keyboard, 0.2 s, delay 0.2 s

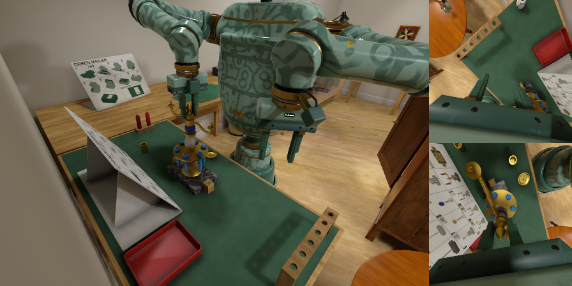R -72 278 599, 0 100 0, 84 0 54, 27. L 143 264 365, 0 100 0, -99 0 12, 50. Base. Camera 546, 1 54 84, 100 -3 0

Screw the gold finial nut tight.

R> e24 x27
